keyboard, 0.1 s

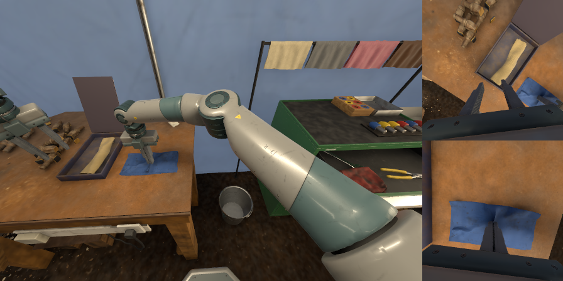R -282 528 440, 0 100 1, 100 0 5, 2. L -558 381 362, -1 99 14, 67 -10 74, 50. Base. Head -3 42. Camera 592, 0 67 74, 100 0 0

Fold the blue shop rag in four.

R> d1 f1 x2
